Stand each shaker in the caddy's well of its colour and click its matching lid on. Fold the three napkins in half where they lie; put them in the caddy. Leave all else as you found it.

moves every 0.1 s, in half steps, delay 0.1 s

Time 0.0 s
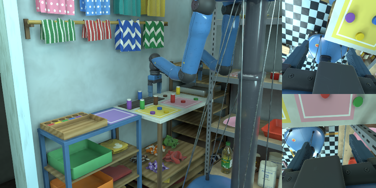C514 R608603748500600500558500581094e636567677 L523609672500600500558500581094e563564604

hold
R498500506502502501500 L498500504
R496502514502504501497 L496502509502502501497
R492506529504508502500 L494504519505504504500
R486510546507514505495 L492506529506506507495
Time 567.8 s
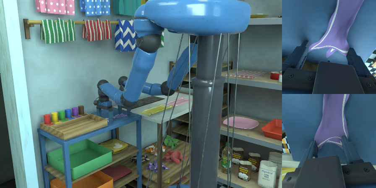C514 R471649693499600499412500547059e542595659 L441649665501600501578500438094e484595598

R504522511500504496503
R503522512
R503522512
R503522512502504496500
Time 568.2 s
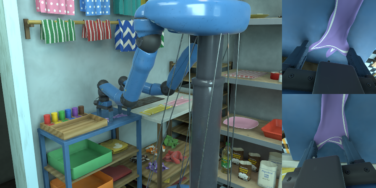C514 R471649694500600499413500549062e542595659 L441649665501600501578500438094e483595598

R505522513502504496505
R505522513
R506522511501502498500
R506522511501504498500
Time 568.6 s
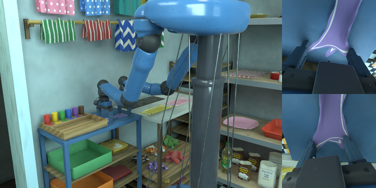C514 R471649695500600499413500550066e542595660 L441649665501600501578500438094e484595598

R506522511502504496504
R505522513
hold
R506522511502502496500
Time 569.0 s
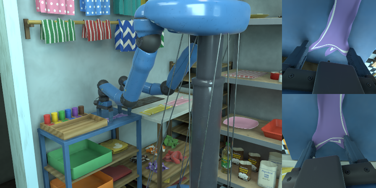C514 R471649696500600499414500552070e542595660 L441649665500600500578500438094e484595598

R506522511
R506522511
R505522509501502498500
R505522509
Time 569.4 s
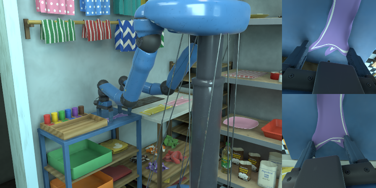C514 R471649696500600499415500552070e542595660 L441649665501600501578500438094e484595598

hold
R505522509502500496500
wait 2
R502522510502502496503
R502522512
R503522512
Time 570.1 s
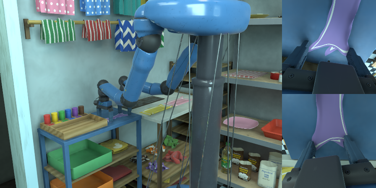C514 R471649696500600500415500553070e541595660 L441649665501600500578500438094e484595598

R503522512501504498500
R506522511502504496505
R505522513502504496500
hold
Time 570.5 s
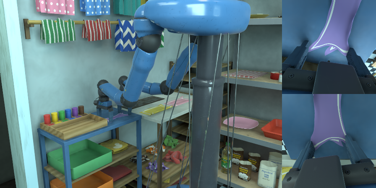C514 R471649697500600500416500555076e541594661 L441649665501600500578500438094e484595598

R506522511
R506522511502504496503
R505522513
R505522513
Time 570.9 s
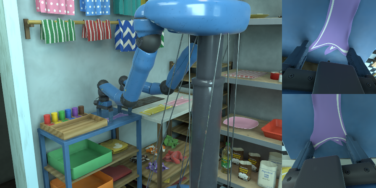C514 R471649698500600500417500556079e541594661 L441649665501600500578500438094e484595598

R505522513499504497500
R505522513499504497504
R505522513502504496500
R506522511
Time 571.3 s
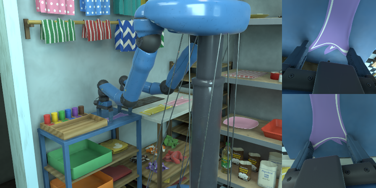C514 R471649699499600499418500558082e541594662 L441649665501600500578500438094e484595598

R506522511502504496500
R506522511502504496505
R505522513
R505522513501502498500
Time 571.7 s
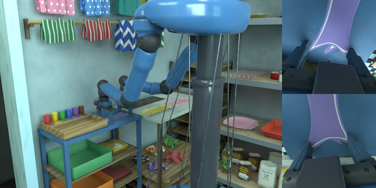C514 R472649700500600500419500559086e541594662 L441649665501600500578500438094e484595598

R505522513500504496500
R506522511502504496503
R506522511
R506522511500502496500
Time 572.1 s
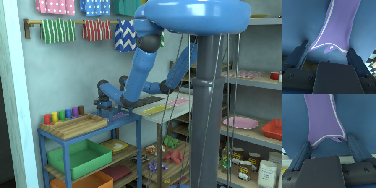C514 R472649701500600499421500561090e541594662 L441649665501600500578500438094e484595598

R506522511502502496500
R506522511502504496504
R505522513
R506522511501502498500
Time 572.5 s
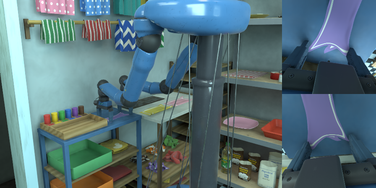C514 R472649701500600499422500562093e541593663 L441649665501600500578500438094e484595598

R508522512502504496500
hold
hold
L496518498
L497512501500500500500
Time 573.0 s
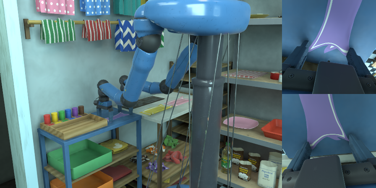C514 R472649702500600499423500564094e541593663 L441649665501600500578500438094e484595598

L497504501
L497496501
L499490502
L501486503499498502475
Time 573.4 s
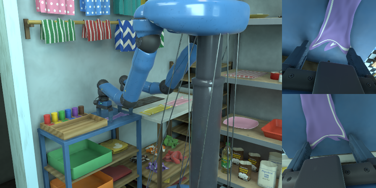C514 R472649702500600500423500563093e541594663 L441648664501600501578500438094e484596598

L509480500
L518478495498496499460
L521486492498494499460
L520498494500496500460
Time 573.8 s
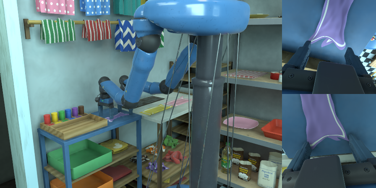C514 R472649702500600500423500563093e541594663 L443643663500600500580500440077e485596597

L512504497500498500472
hold
hold
hold
hold
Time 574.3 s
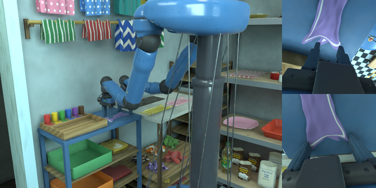C514 R472649702500600500423500563093e541593663 L446643662500600501581501441042e487598595

hold
L499504506
hold
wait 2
L499510502498500499500
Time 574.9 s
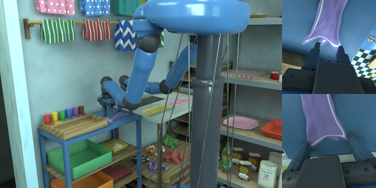C514 R472649702500600500423500563093e541593663 L446643662500600501581501441042e487598595

L499518502
L499520502498498499500
L499518502
L498516504
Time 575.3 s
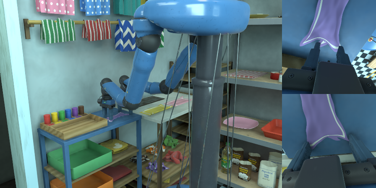C514 R472649702500600500423500563093e541593663 L446646662500600500581500442042e487598595

L498516504
L498516504
L498514504
L498512504
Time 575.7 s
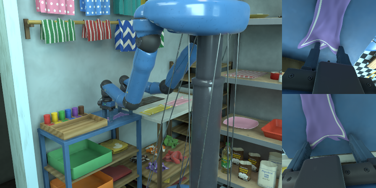C514 R472649702500600500423500563094e541593663 L446649662500600500581500442042e487598595

L498516504
L498518504
L498522504
hold
L498524504
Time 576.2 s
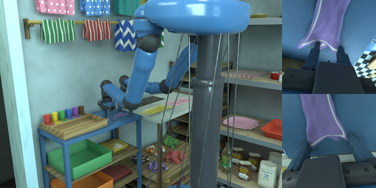C514 R472649702500600500423500564094e541593663 L446649662500600500581500442042e487598595

L497524503
L494524504
hold
L494524504498498499506
L492524503
L492524503
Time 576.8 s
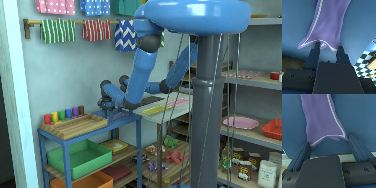C514 R472649702500600500423500564094e541593663 L446649662501600500582499442040e487598595

L492524503
L493524501498498499507
L494524498
L494524499
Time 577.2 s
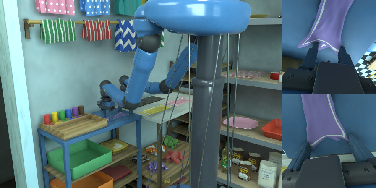C514 R472649702500600500423500564094e541593663 L445649663501600501582500443050e486597596

L494524498
L493524497497498501504
hold
L493524497
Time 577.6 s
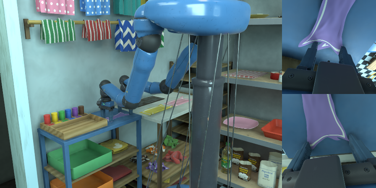C514 R472649702500600499423500564094e541593663 L444649663501600501583500444053e486597596

hold
L491524496497498501504
hold
L492524494
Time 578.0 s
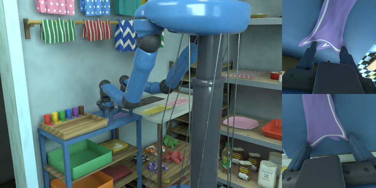C514 R472649702500600499423500564094e541593663 L444649663501600501583500444057e486597596

hold
L490524493497498501504
hold
L492524494
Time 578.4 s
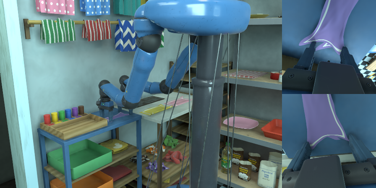C514 R472649702500600499423500564094e541593663 L443649663501600501583500445060e485597596

L492524494
L490524493497498501504
L490524493
L490524493
hold
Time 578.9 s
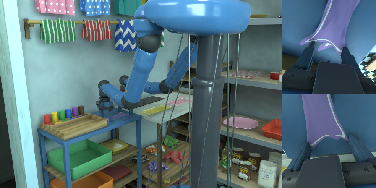C514 R472649702500600500423500564094e541593663 L443649663501600501584500446065e485597596

L490524493497500501503
L490524493
L490524493497498503500
hold
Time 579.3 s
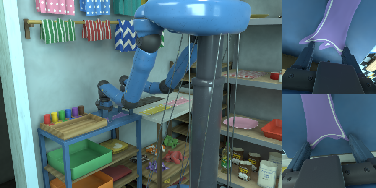C514 R472649702500600500423500564094e541593663 L442649663501600501584500446067e485597596

L490524493497500501504
L490524493497500501500
L490524493
L490524493495498502500
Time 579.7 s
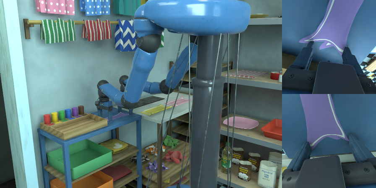C514 R472649702500600499423500564094e541593663 L441649663501600501584500447071e484596596

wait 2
L492524492
L493522495
L496516500497500501500
L498510504
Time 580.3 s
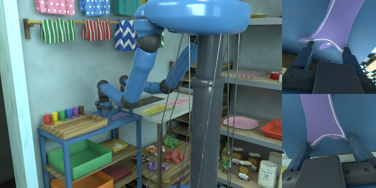C514 R472649702500600499423500564094e541593663 L441649663501600501585500447071e484596597

L498502504
R506522507499500497500 L498496504
L498488504
L501484503500502500486
